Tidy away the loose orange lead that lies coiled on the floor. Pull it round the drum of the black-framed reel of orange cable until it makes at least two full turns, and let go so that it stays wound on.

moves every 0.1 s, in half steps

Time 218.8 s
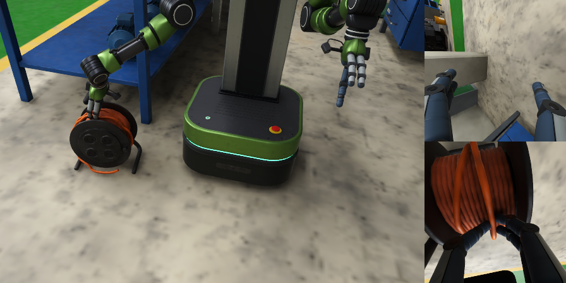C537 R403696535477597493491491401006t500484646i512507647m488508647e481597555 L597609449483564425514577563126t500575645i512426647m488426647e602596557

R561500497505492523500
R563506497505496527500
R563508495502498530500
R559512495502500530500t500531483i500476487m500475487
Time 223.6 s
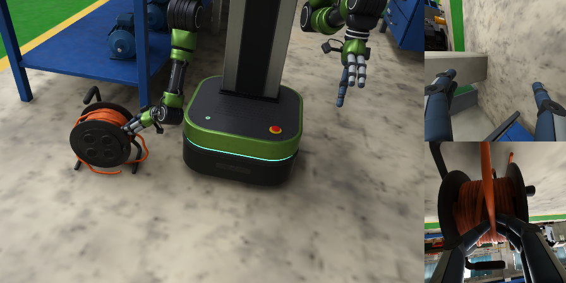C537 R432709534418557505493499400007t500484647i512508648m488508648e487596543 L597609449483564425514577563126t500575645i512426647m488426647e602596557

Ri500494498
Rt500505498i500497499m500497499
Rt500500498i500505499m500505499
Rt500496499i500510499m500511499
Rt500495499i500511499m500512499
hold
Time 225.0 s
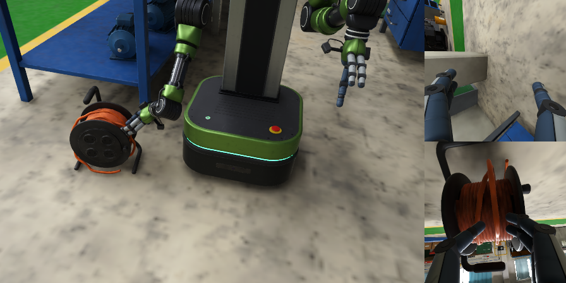C537 R433705534424565504494499400035t500474646i512526647m488527646e493598558 L597609449483564425514577563126t500575645i512426647m488426647e602596557

R502444500494496465500i500499500m500503501
R494432503495496459500m500498500
R485424504493498455500m500496500
R477420503495498453500
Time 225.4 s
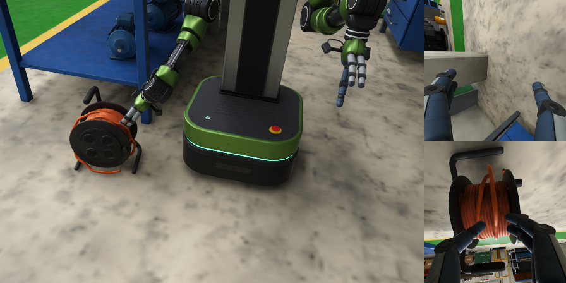C537 R433696534440580501495497400035t500474646i512525647m488526647e501598572 L597609449483564425514577563126t500575645i512426647m488426647e602596557

R477422503495498455500
R480432502494498461500
R484446502496500469500
hold
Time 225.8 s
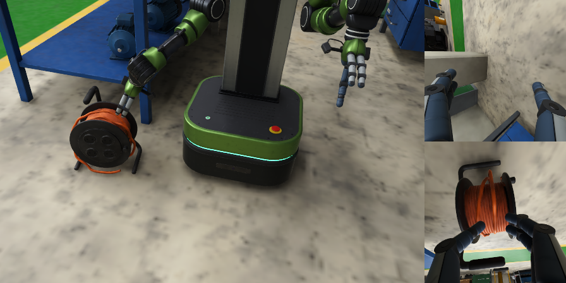C537 R430686534458591498494495400034t500474646i512525647m488525647e506597574 L597609449483564425514577563126t500575645i512426647m488426647e602596557

R494482501499500490500
R498494500
hold
hold
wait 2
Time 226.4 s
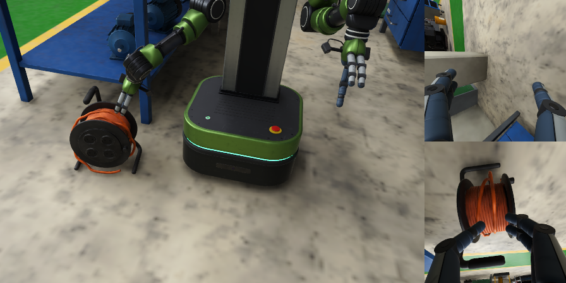C537 R430685534461592498494495400034t500474646i512525647m488525647e506597573 L597609449483564425514577563126t500575645i512426647m488426647e602596557

R480500514507504495500t500503500i500497500m500497500
R460502530516508488500t500505500i500495500m500495500
R438502545522512480500t500505500i500495500m500495500
R427506554527516475500t500505500i500495500m500495500
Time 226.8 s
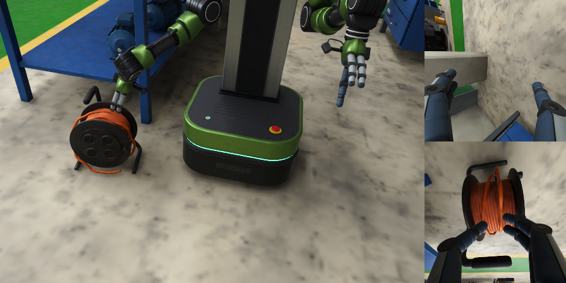C537 R424685539467594506490503401025t500479646i512521647m488521647e502598569 L597609449483564425514577563126t500575645i512426647m488426647e602596557

R424514551530514471500t500505500i500495500m500495500
R426524544528512469500t500501500i500499500m500499500
R438534533524510471500t500508497i500494498m500494498
R453540521517506474500t500502500i500497500m500497500
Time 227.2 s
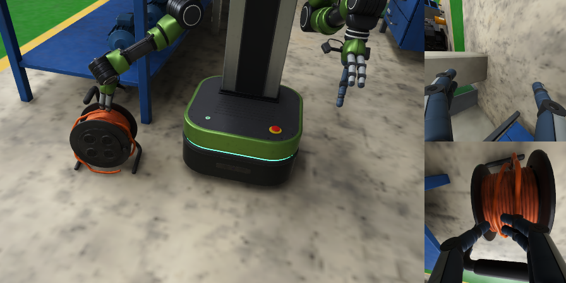C537 R414689545482596520486518403018t500482645i512517646m488517646e486598557 L597609449483564425514577563126t500575645i512426647m488426647e602596557

R470542513506504481500t500506498i500495499m500495499
R483538506491502489500t500510496i500492497m500492497
R492528501474500495500t500498501i500501500m500501500
R496518500464500500500i500503501m500503501
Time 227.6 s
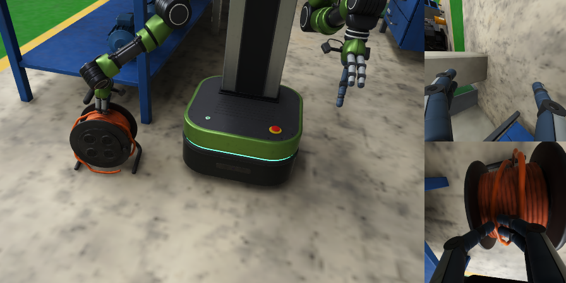C537 R410696547491598517486515402006t500489643i512512645m488512645e477596552 L597609449483564425514577563126t500575645i512426647m488426647e602596557

R498510498468500500500t500493503
Rt500495502
Rt500495502
Rt500500502i500497501m500497501
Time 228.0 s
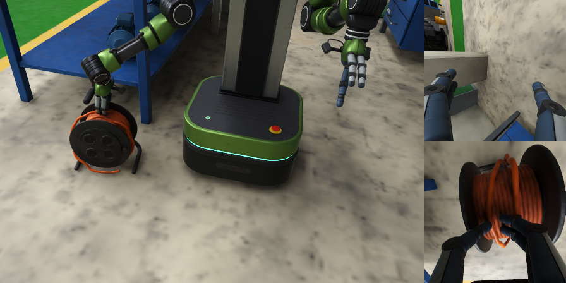C537 R410696546491599506486505401013t500485644i512515646m488515646e480597555 L597609449483564425514577563126t500575645i512426647m488426647e602596557

Rt500502501i500496500m500496500
Ri500495500m500495500
Rt500498501i500494500m500495500
Ri500495500m500495500
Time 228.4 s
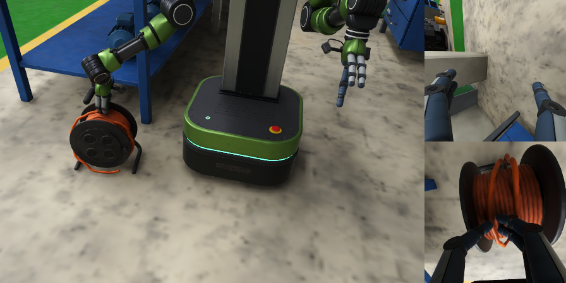C537 R410696546490599506486505401006t500487645i512510647m488510647e480597556 L597609449483564425514577563126t500575645i512426647m488426647e602596557

Ri500495500m500495500
Ri500495500m500495500
Ri500495500m500495500
Ri500495500m500495500
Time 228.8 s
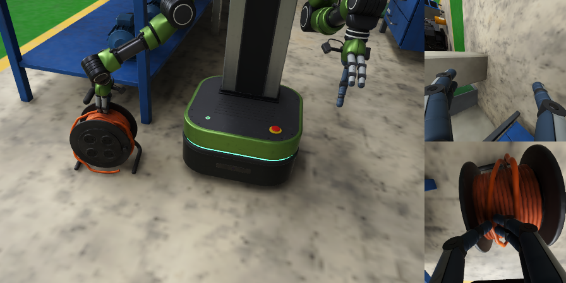C537 R410696546490599506486505401001t500486645i512504647m488504647e480597556 L597609449483564425514577563126t500575645i512426647m488426647e602596557

Rt500499500i500499499m500499499
Rt500508498i500494497m500494497
Rt500519491i500486492m500486492
Rt500528484i500479487m500479487
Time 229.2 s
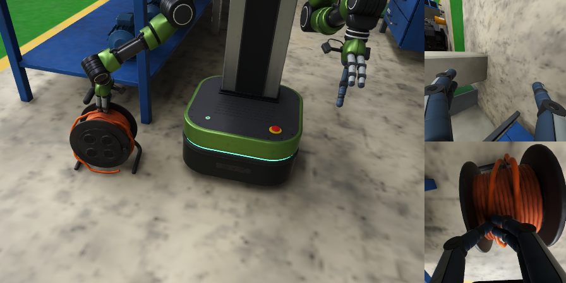C537 R410696546490599506486505401000t500489644i512501645m488499644e480597556 L597609449483564425514577563126t500575645i512426647m488426647e602596557

Rt500529482i500477486m500480487
Rt500528483m500480488
hold
Ri500479487
hold
R501502494
R501502490
R500502484
R500502482m500481488
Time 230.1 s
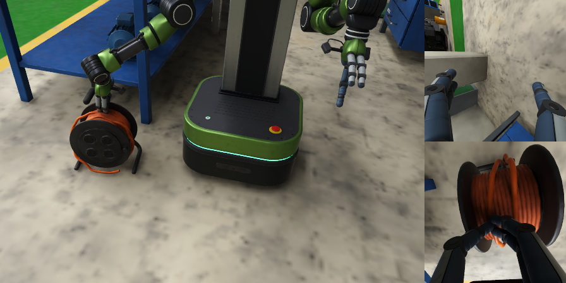C537 R410696545490599506486504401000t500489644i512500645m488499645e480597555 L597609449483564425514577563126t500575645i512426647m488426647e602596557

Rt500520489i500488492m500489493
R501502490t500506497i500504498m500505499
Rt500494502i500515501m500517502
Rt500492502i500517501m500518502
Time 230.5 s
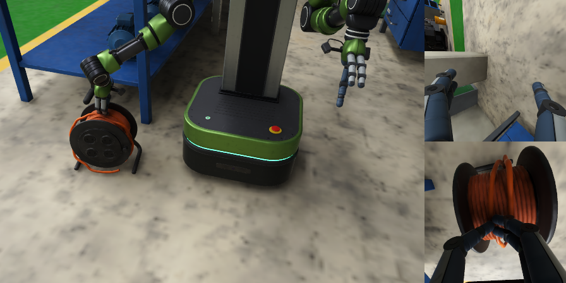C537 R410696544490599506486504401000t500490643i512503645m488502644e479597555 L597609449483564425514577563126t500575645i512426647m488426647e602596557

R500502498t500490503i500514502
Rt500490503i500506501m500507501
Rt500490503m500504501
hold
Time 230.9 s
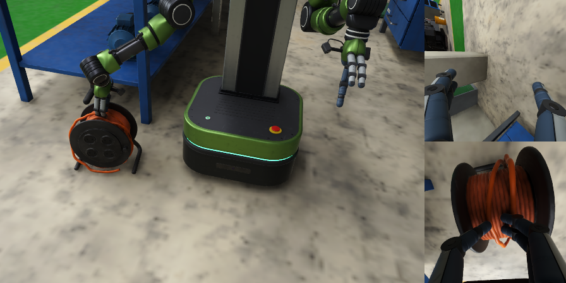C537 R410696543490599505486504401016t500484644i512517646m488517647e479597555 L597609449483564425514577563126t500575645i512426647m488426647e602596557

R502504504t500490503
R501506508
R503508508t500490503
R503508508t500490504m500500499
Rt500489504m500499500
R503508506
